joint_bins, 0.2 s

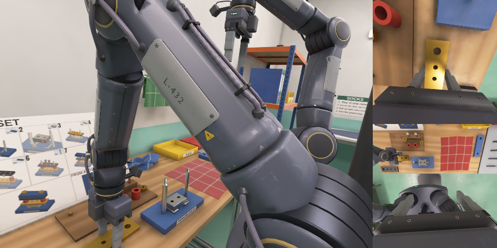R joints -26 1 20 79 -15 114 41, 283 -125 485, 0 0 -100, 0 -100 0, 110. L joints -8 44 -7 108 -29 33 -65, 440 176 15, -1 0 -100, -100 6 1, 50. Torso joints 513. Base. Camera 87 443 406, 50 -84 -20, -84 -53 9

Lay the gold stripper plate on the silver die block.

128 128 128 128 128 128 128 255 128 129 128 127 128 129 128 92 128 128 128 128
